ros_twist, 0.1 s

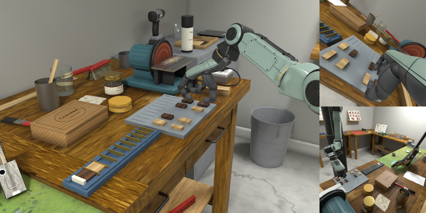R 597 -223 42, 0 1 -100, 100 5 0, 25, tips 22 25 129, 22 87 131, 8 53 90, -13 48 79. Base. Camera 151 649 463, 52 -75 -41, -83 -56 -2

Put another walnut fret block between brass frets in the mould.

twist: {linear: {x: -0.008, y: -0.137, z: -0.020}, angular: {x: 0.00, y: 0.00, z: 0.00}}
gripper: {position: 0.026}
thumb: {thumb_x: 0.000, thumb_y: 0.000, thumb_z: 0.000}
index: {index_x: 0.000, index_y: 0.000, index_z: 0.000}
middle: {middle_x: 0.000, middle_y: 0.000, middle_z: 0.000}
ring: {ring_x: 0.000, ring_y: 0.000, ring_z: 0.000}
cmd_vel: {linear: {x: 0.000, y: 0.000}, angular: {z: 0.00}}
